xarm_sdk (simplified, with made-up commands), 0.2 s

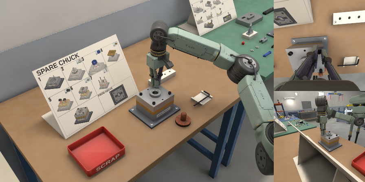R 788 3 117, 0 0 -100, -8 -100 0, 10. Base. Camera 81 730 880, 59 -51 -63, -66 -75 -1
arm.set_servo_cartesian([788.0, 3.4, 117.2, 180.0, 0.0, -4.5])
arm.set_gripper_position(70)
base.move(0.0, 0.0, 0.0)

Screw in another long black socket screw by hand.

arm.set_servo_cartesian([787.3, 4.2, 118.3, 180.0, 0.0, -34.0])
arm.set_gripper_position(0)
base.move(0.1, -0.1, 0.0)
